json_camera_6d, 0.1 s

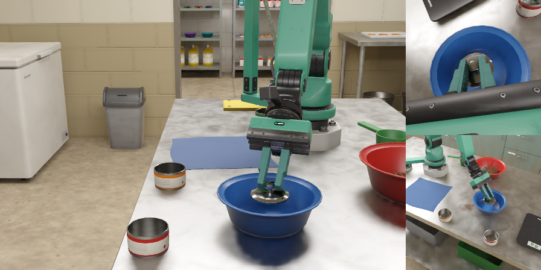R 118 81 868, -25 83 -50, -94 -9 32, 19. Camera 413, -1 -95 -30
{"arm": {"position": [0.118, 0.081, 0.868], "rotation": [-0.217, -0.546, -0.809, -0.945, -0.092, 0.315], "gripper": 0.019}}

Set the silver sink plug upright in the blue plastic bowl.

{"arm": {"position": [0.117, 0.110, 0.875], "rotation": [-0.217, -0.545, -0.809, -0.945, -0.091, 0.315], "gripper": 0.000}}
